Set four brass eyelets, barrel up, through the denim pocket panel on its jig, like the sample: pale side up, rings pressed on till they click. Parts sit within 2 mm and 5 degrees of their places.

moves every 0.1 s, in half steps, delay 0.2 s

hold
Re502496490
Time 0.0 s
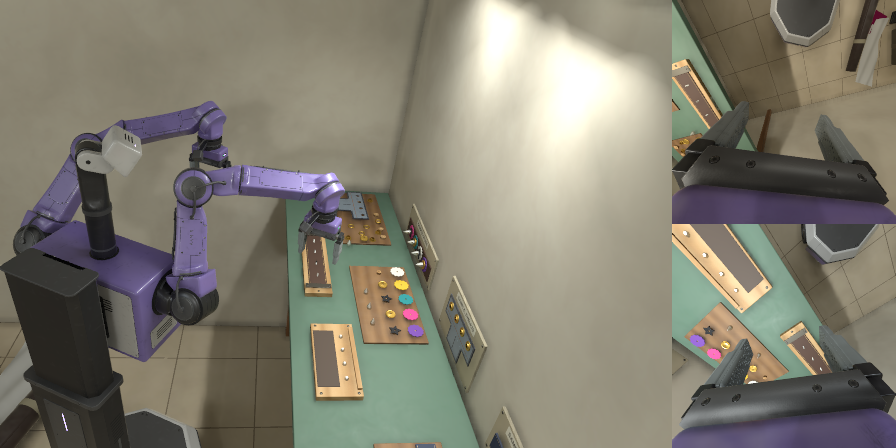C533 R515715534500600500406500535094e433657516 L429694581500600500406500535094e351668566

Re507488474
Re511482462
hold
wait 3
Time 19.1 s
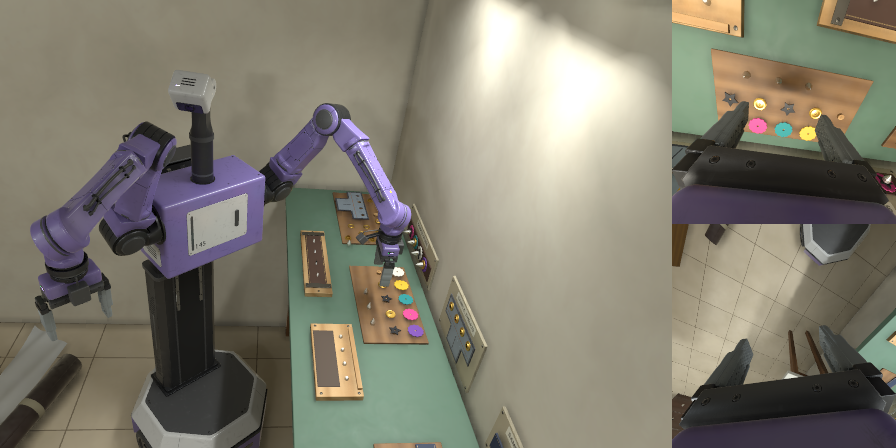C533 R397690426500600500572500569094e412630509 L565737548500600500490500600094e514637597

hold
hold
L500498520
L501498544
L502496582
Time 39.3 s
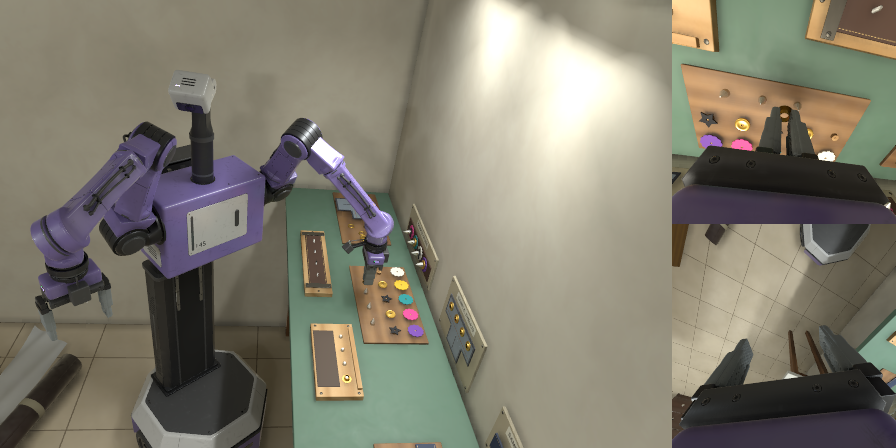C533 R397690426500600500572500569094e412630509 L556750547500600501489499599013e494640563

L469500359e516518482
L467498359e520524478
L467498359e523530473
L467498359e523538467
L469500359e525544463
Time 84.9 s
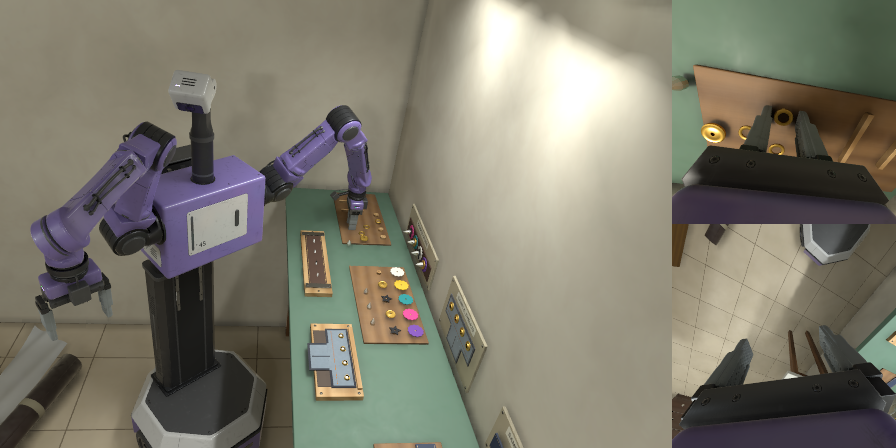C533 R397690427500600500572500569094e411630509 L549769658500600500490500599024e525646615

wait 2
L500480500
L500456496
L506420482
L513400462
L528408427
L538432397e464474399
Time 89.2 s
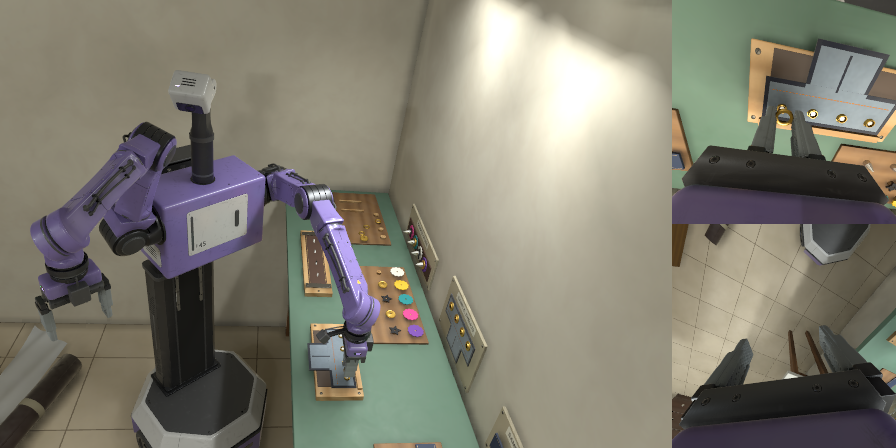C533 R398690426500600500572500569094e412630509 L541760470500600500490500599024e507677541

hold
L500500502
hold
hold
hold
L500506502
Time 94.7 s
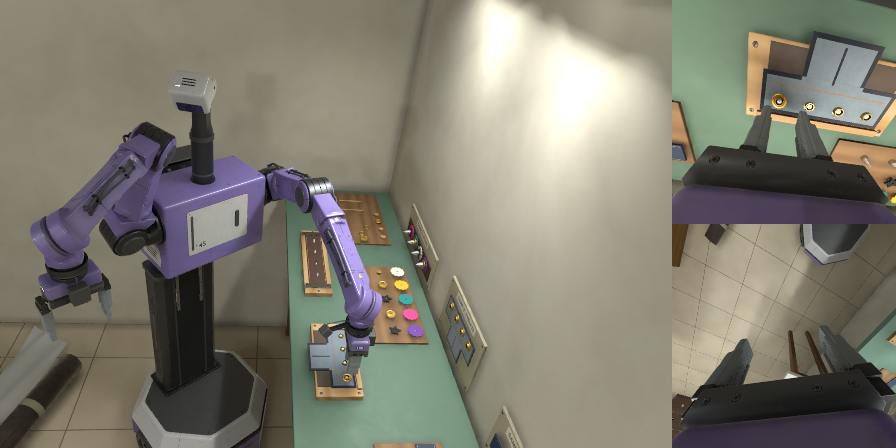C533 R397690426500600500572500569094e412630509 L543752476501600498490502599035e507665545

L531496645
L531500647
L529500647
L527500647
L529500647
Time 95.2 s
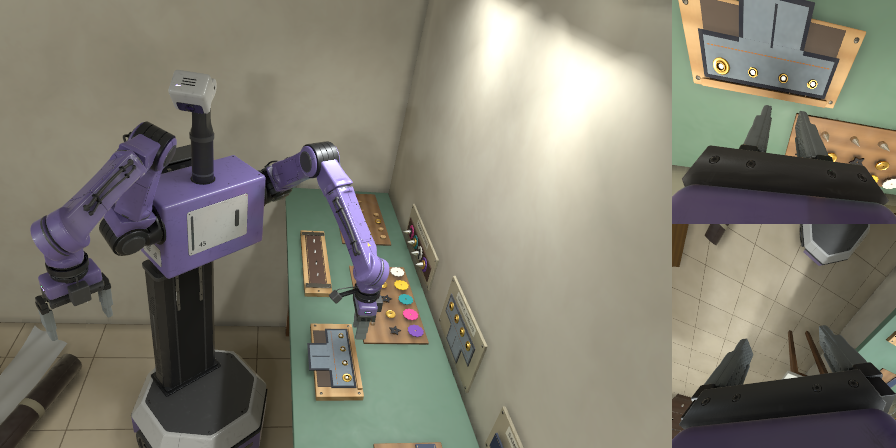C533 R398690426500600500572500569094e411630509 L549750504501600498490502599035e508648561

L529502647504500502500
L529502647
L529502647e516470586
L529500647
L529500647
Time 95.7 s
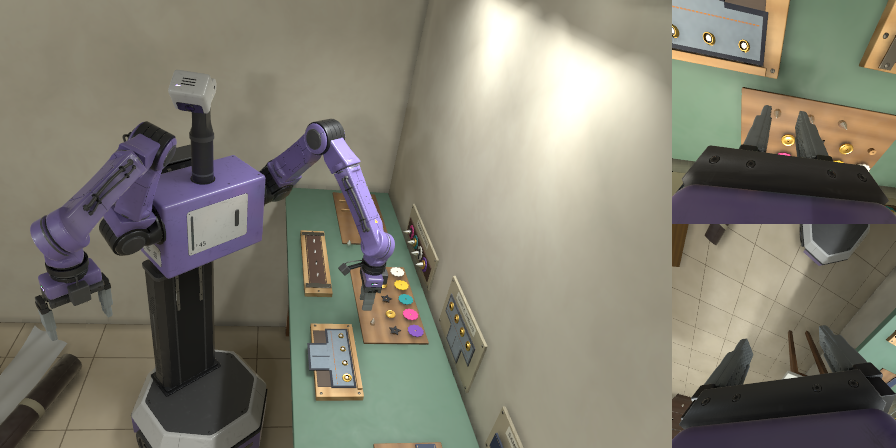C533 R398690426500600500572500569094e411630509 L555750533500600499490501599035e511639578

L529500647
L527502647
L525502645
L523502647
L523500647
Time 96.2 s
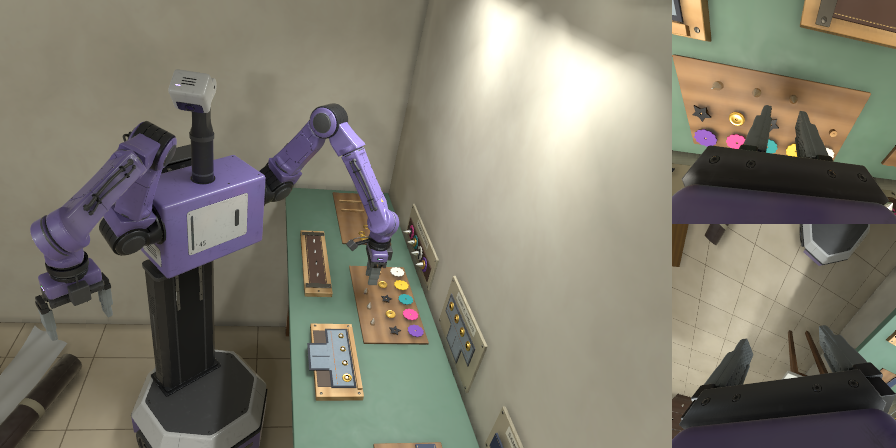C533 R397690427500600500572500569094e412630509 L561750562500600499490501599035e512635596

L521500649
L517500648e485496550
L515500648e483494526
L513500648e486494508
L511498648e492496504
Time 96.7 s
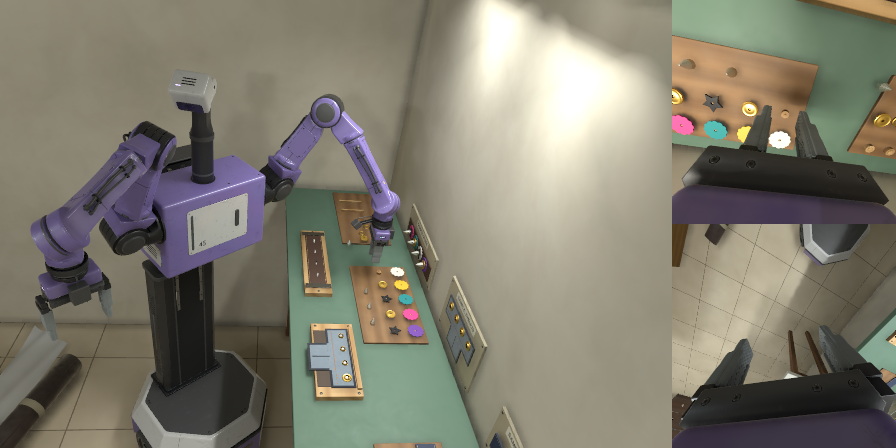C533 R398690427500600500572500569094e412630509 L565751592499600499490501599035e510634610

L509498650e498500504
L505498652e506504504
L501498652e512508504
L497498650e518510506
L497498648e526516509
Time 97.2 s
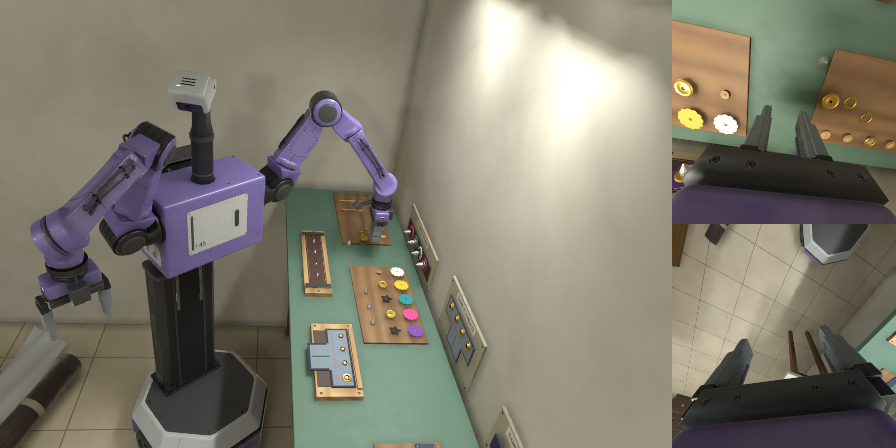C533 R397690427500600500572500569094e412630509 L566751622500600499490501599035e510635612

L495500648e534522511
L495506644e542530513
L495526628e552540517
L498546604e558548521
L498556568e554546513
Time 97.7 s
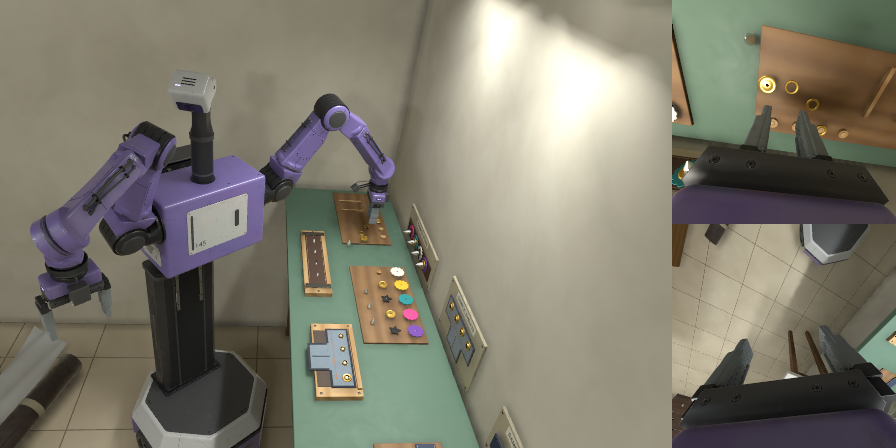C533 R397690427500600500572500569094e412630509 L565752651500600499490501599035e516639615

L499552536e544540503
L500536512
hold
hold
hold
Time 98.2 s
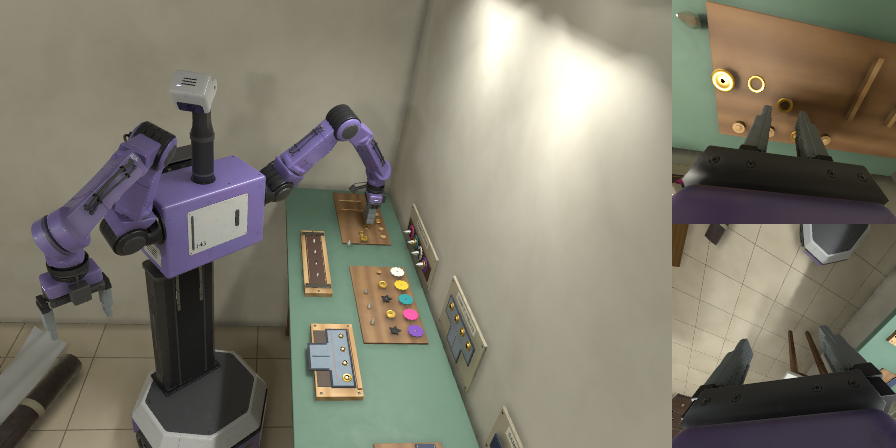C533 R398690427500600500572500569094e411630509 L565761659500600500490500599035e525646616

hold
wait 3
L498500500
L498510502
L496524504
L494532504
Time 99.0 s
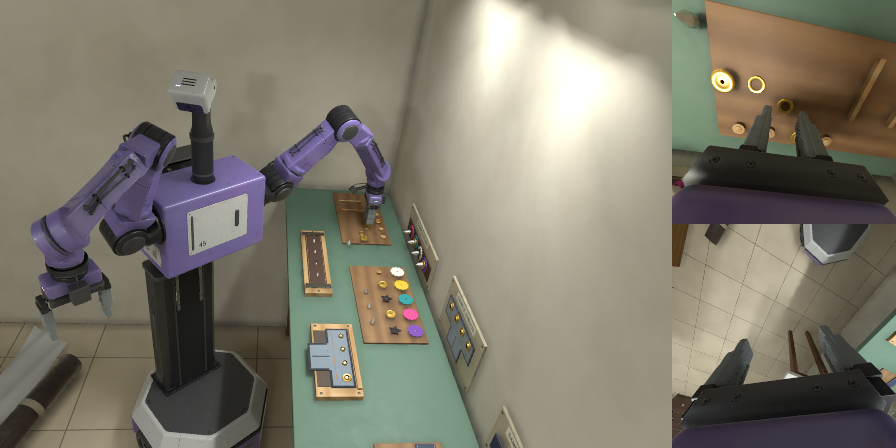C533 R397690427500600500572500569094e412630509 L565761659500600500490500599035e525646616

L494536502
L496532500
L498528500
hold
L500508500
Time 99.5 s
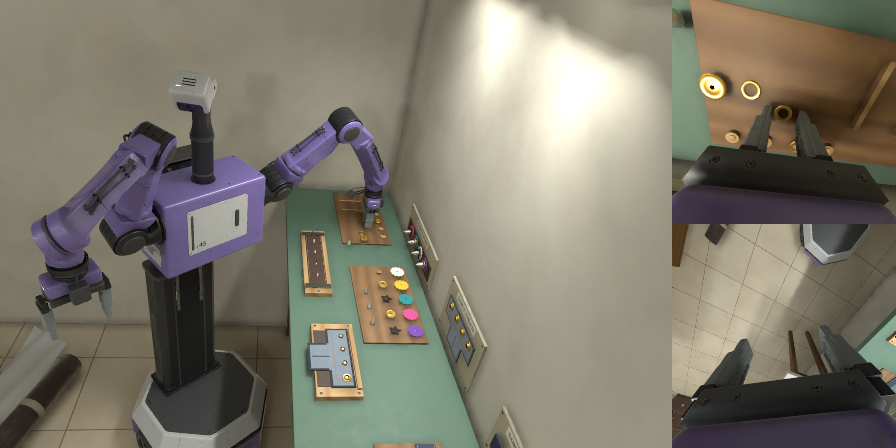C533 R398690427500600500572500569094e412630509 L564767660500600500490500599035e527649619

hold
L500500500500500500465
L500500500
hold
hold
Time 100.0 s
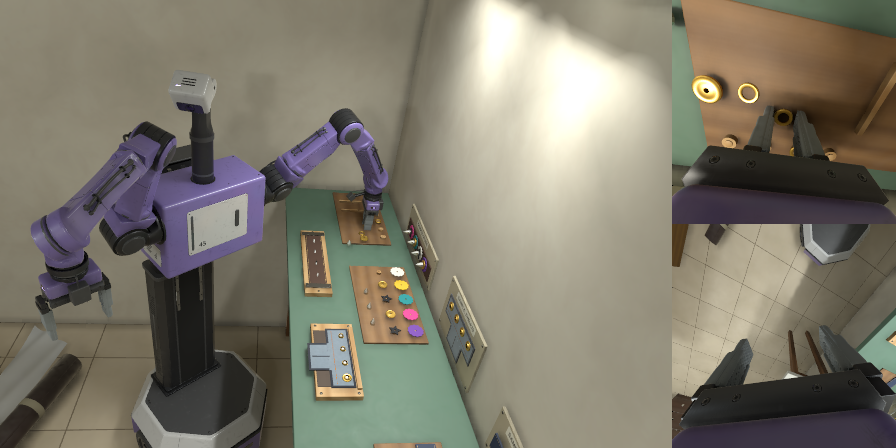C533 R397690427500600500572500569094e412630509 L564769660500600500490500599025e527650619

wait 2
L500478500
L500454496
L500420482e475460447
L501402460e470452421
L504408422
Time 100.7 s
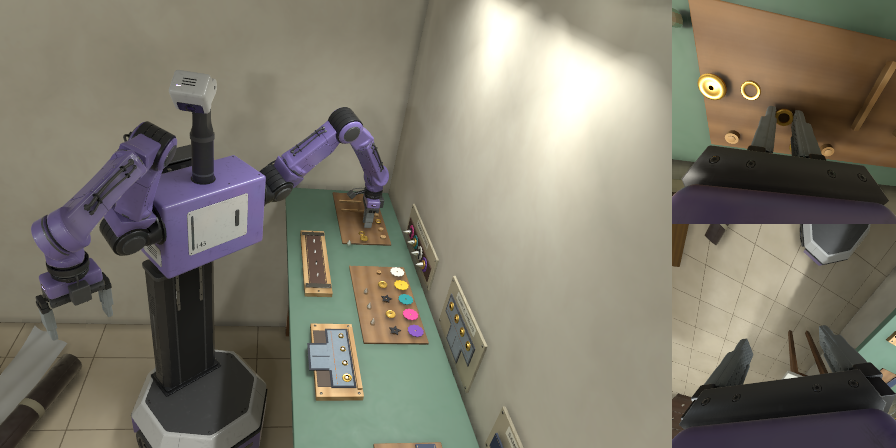C533 R398690427500600500572500569094e412630509 L564763659500600500490500599025e525647617

L506432390
L507462364
L507484356
L505496350
L505500348
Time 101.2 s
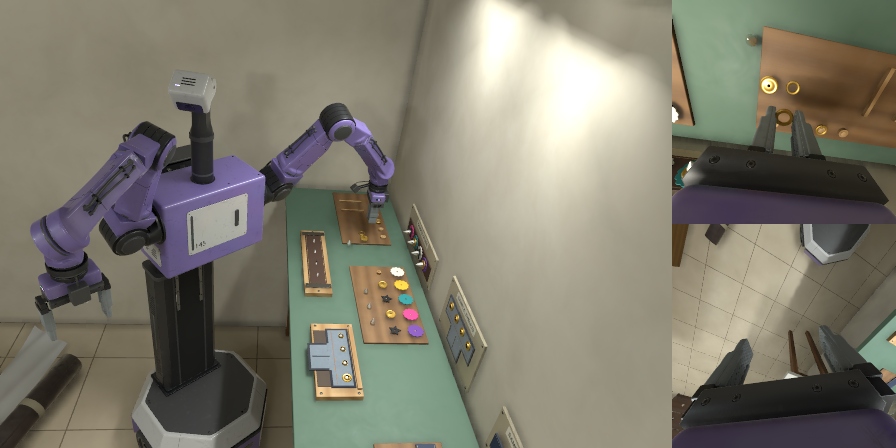C533 R397690426500600500572500569094e412630509 L565750639500600500490500599025e518639598

L503502348e466498411
L501502348
L497502348
L493502348
L489500348
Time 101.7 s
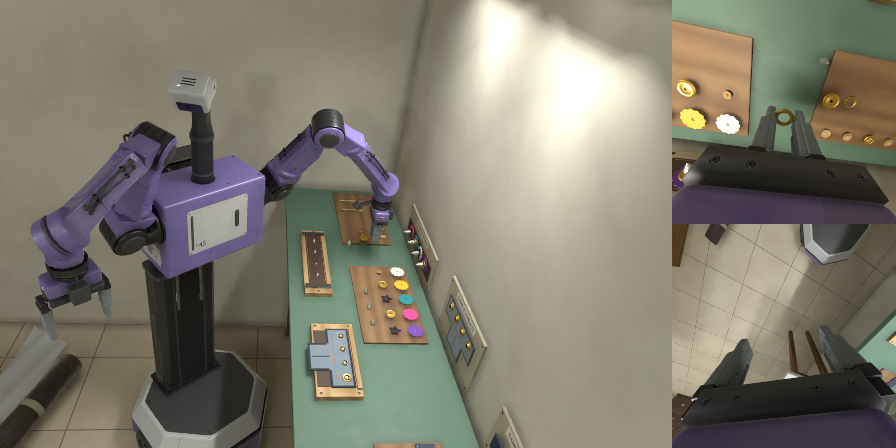C533 R397690426500600500572500569094e412630509 L566750608500600501490499599025e511638580

L483500348
L479500349
L477502349
L475502349
L473502349e463506467
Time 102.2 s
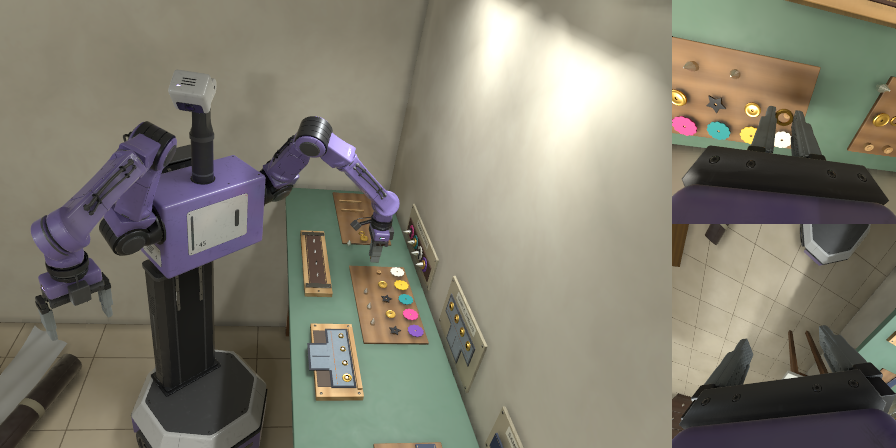C533 R397690426500600500572500569094e412630509 L563750578500600501490499599025e500640566

L471500349e474500485
L469500349e488494502
L467500349e498496504
L465500349e506500502
L465498351e508508492
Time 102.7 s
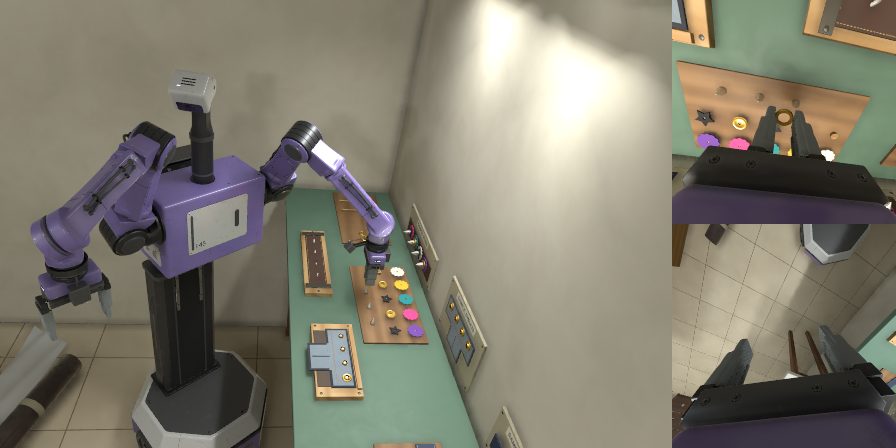C533 R397690427500600500572500569094e412630509 L557750549500600501490499599025e495641562

L463498351e512514486
L463498351e516522480
L463500351e521528474
L463500353e527536473
R500500500 L463500353e527542467
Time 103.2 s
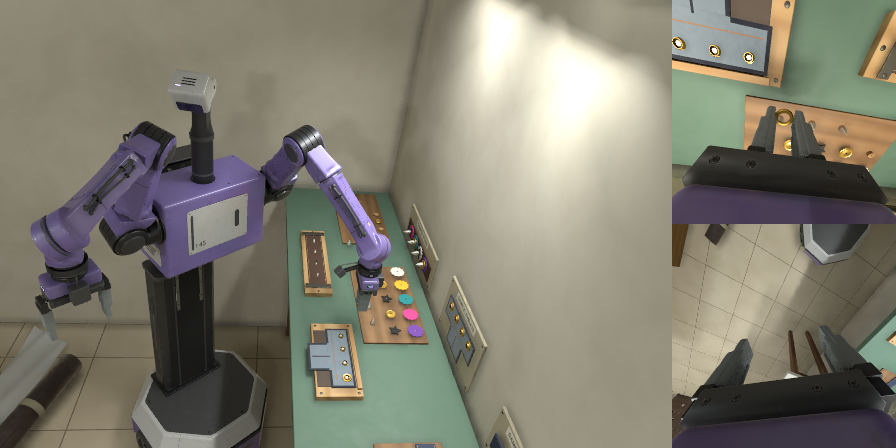C533 R397690426500600500572500569094e412630509 L549750519500600501490499599025e497644559

L463502355e529552461
L465508359e531562455
L469532377e531572453
L476556403e531578455
L485568440e531568467
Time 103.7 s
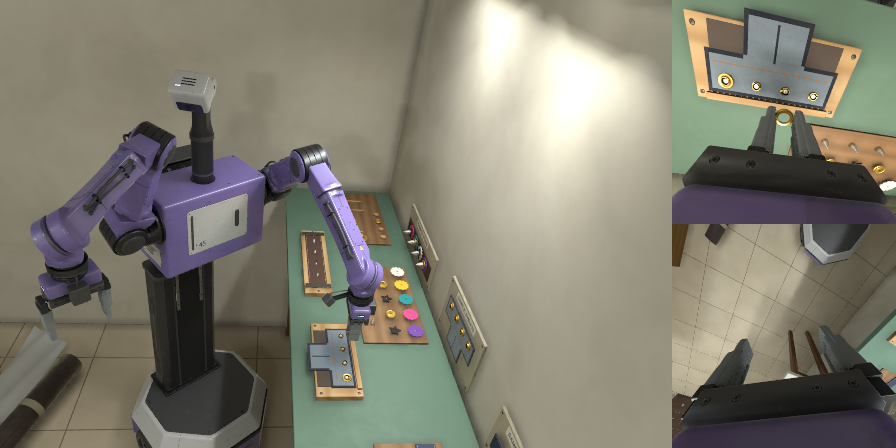C533 R397690426500600500572500569094e412630509 L542751490500600501490499599025e503654551

L493562470e524548481
L498540490
L500520498
hold
hold
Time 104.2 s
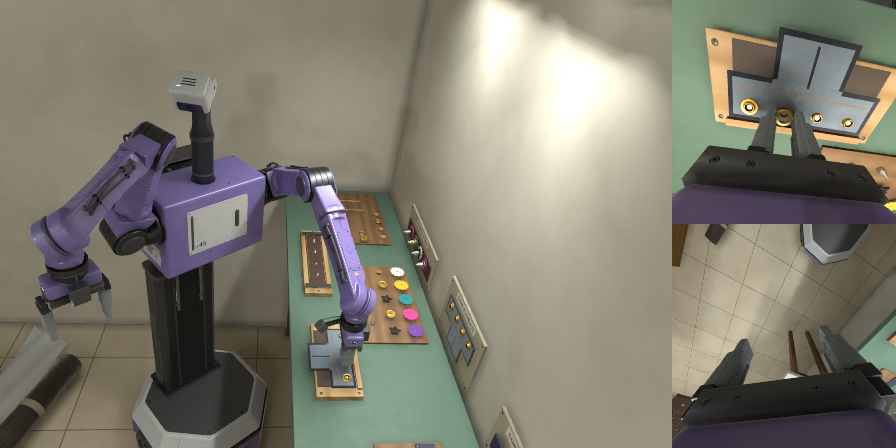C533 R398690426500600500572500569094e412630509 L540762482500600500490500599025e507664546

hold
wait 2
L500506500
L498512500
L498516500
L498514500
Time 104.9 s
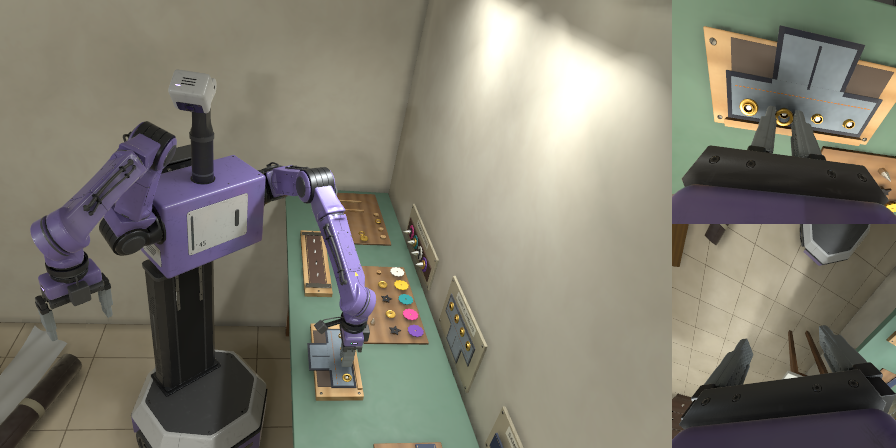C533 R397690426500600500572500569094e412630509 L540763482500600500490500599025e507665546

hold
hold
hold
L500500500502500500510
L500500500502500500507
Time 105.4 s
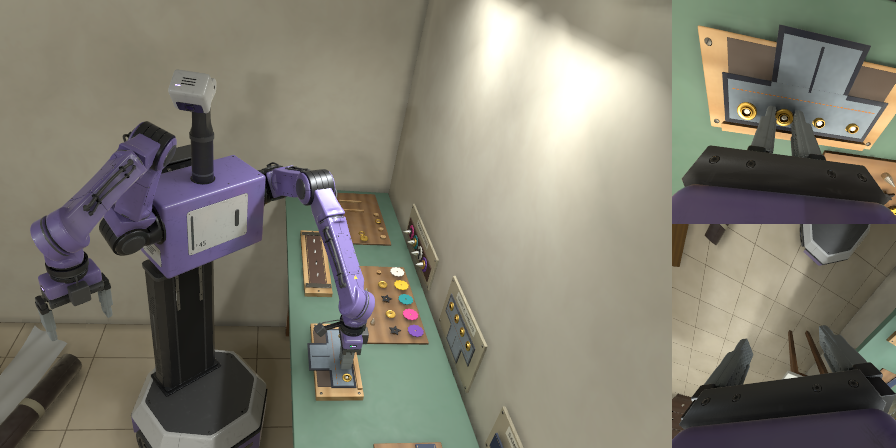C533 R397690426500600500572500569094e412630509 L540765482500600500490500599025e507665545

hold
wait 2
L500496502
L500490500
L500488500
L500490500
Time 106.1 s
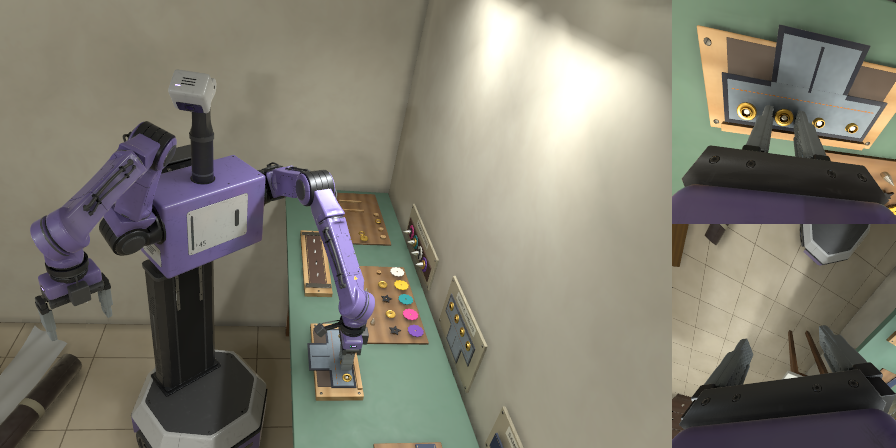C533 R397690426500600500572500569094e412630509 L540764482500600501490499599032e507665545

hold
hold
L500498500500500500487
hold
hold
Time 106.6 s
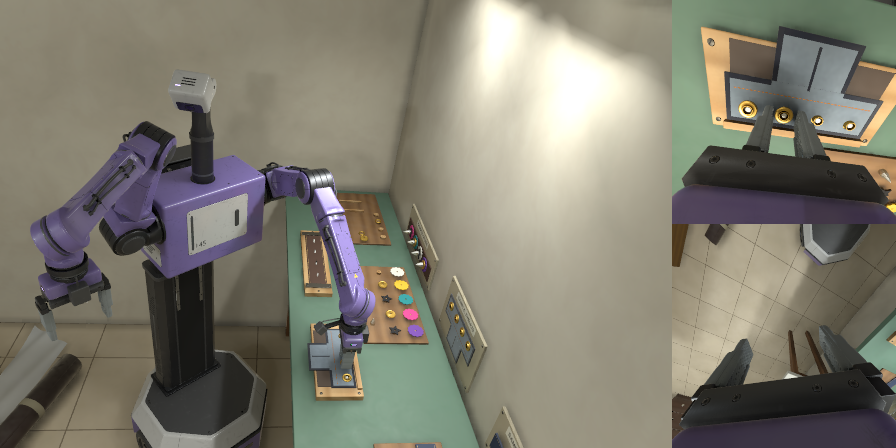C533 R397690426500600500572500569094e412630509 L540763482500600501490499599030e507665546

L500502500
L500508500
L500512502
L500516502
L500516500
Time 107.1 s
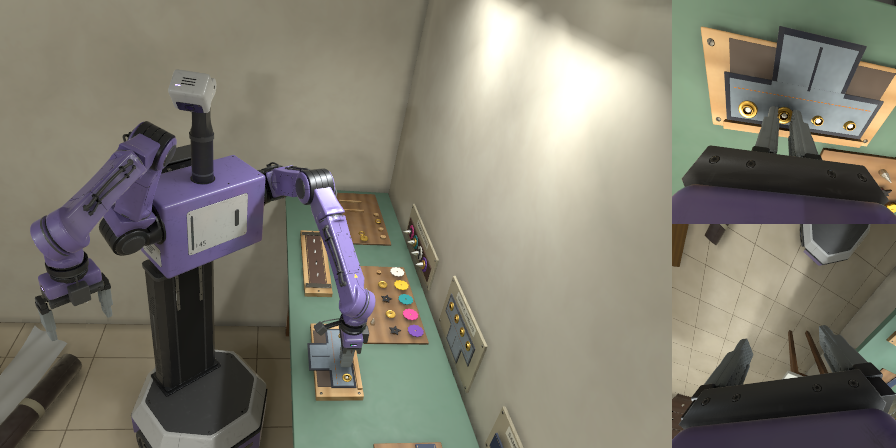C533 R397690426500600500572500569094e412630509 L540764482500600501490499599019e507665545

L500520502
L500526500
L500530502
L500534502
L500540502
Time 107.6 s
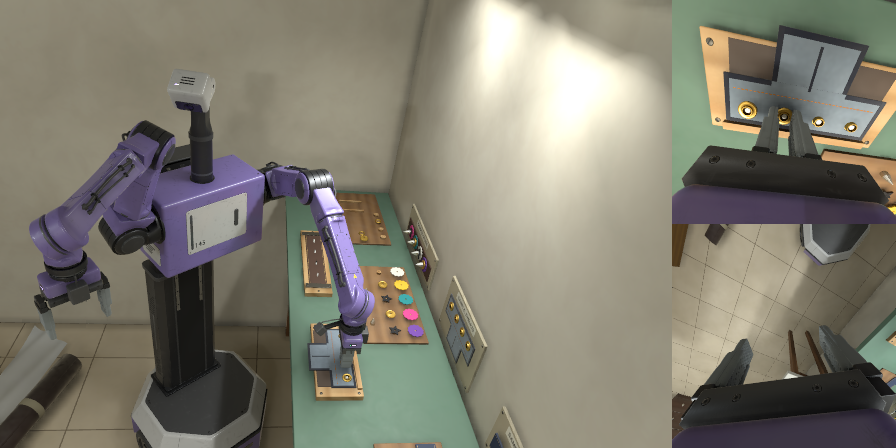C533 R397690427500600500572500569094e412630509 L540764482501600500490500599019e507666545

L500544502502500502500
L504504496500500500500
hold
hold
hold
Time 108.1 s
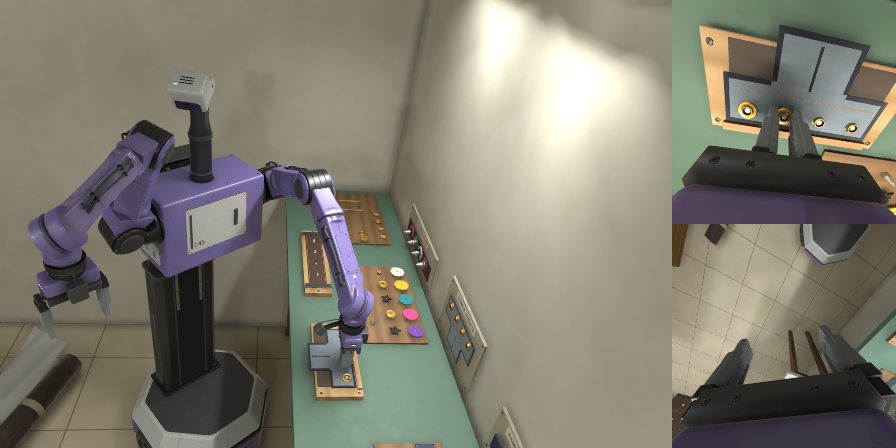C533 R397690427500600500572500569094e412630509 L540764482501600500490500599019e507666545

hold
R500500500 L502504500500500500500
hold
L502488500
L502468502500500500516
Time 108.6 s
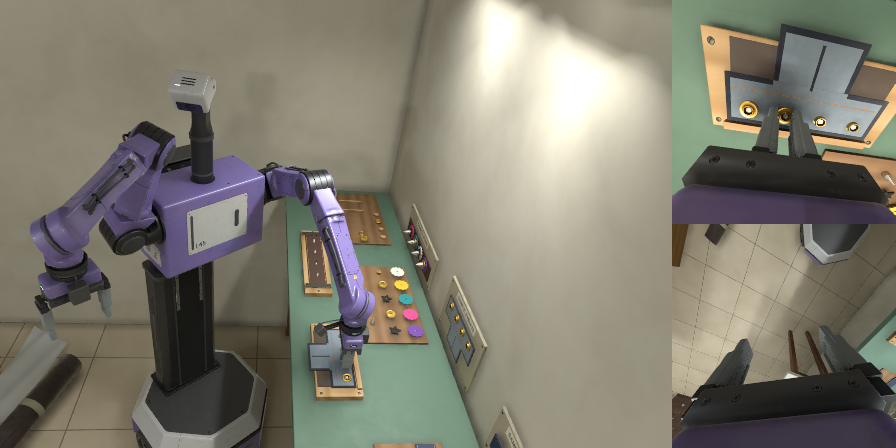C533 R397690427500600500572500569094e412630509 L540764482501600500490500599019e507666545

L508438518500502500500
L511418544500506500500
L520426580500514500500
L527450613500520500500
L533478633500524500500
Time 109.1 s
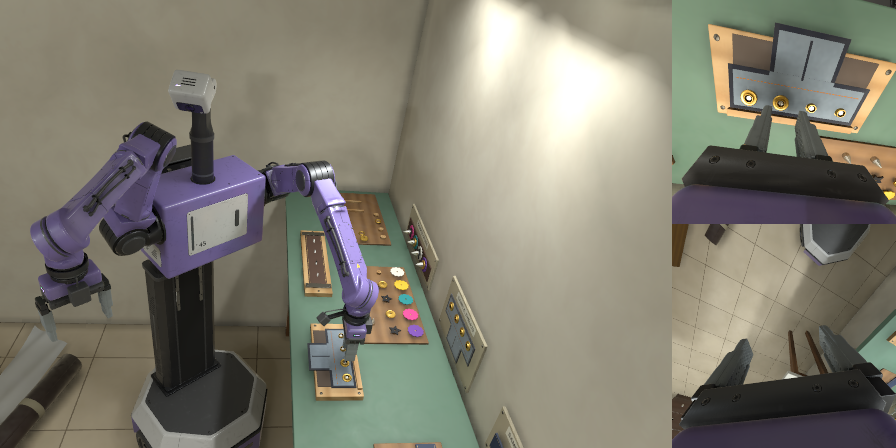C533 R397690426500600500572500569094e412630509 L542753487501600500492500600035e506657551

L535494641500524502500
L535500645500524502500
L535500645502524502500
L535500645502524500500
L535500645502524500500e526468599
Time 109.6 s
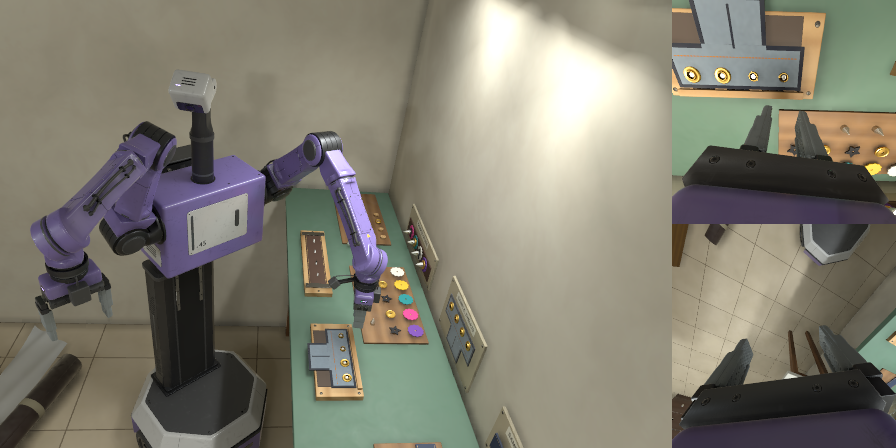C533 R398690426500600500572500569094e412630509 L549750514500600499509501600035e510644569

L535502645502524500500
L535502645502524500500
L535502645502524500500
L535500645502526500500
L533500645502526500500
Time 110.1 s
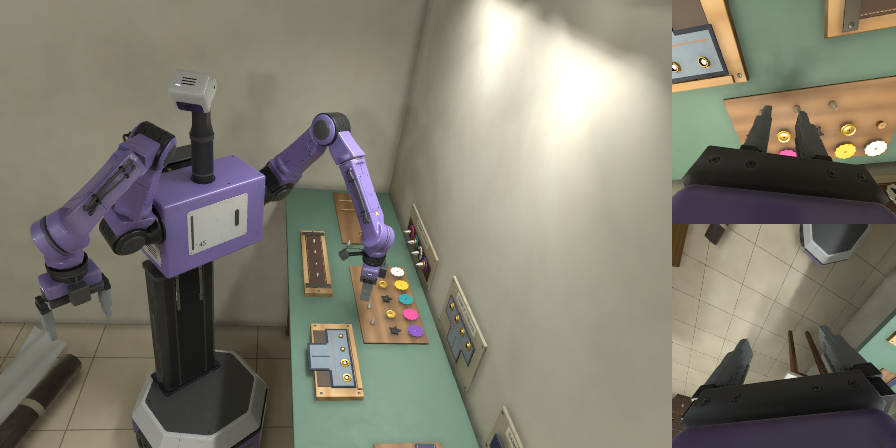C533 R397690426500600500572500569094e412630509 L556750543500600499526501597035e515638589

L531500647502526500500
L527502649502526500500
L525502649502528500500
L521502649502528500500e475492555
L519500648502526500500e468482513
